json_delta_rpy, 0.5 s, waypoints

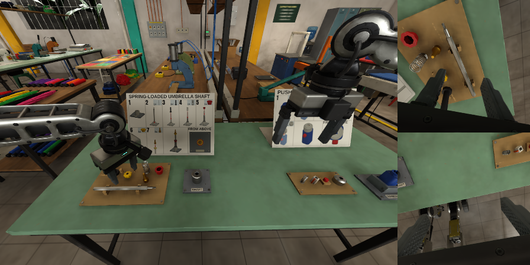R 393 -261 289, 0 0 -100, 0 -100 0, 110. L 407 226 145, 5 17 -98, -84 53 5, 55. Base. Camera 127 -1 506, 80 -1 -59, -2 -100 0

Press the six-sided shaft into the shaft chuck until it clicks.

{"right": {"position": {"x": 0.1, "y": -0.1, "z": 0.0}}, "left": {"position": {"x": 12.9, "y": 23.1, "z": -48.5}, "rotation": {"roll": 2.2, "pitch": -3.4, "yaw": 20.4}, "grip": 0.35}}
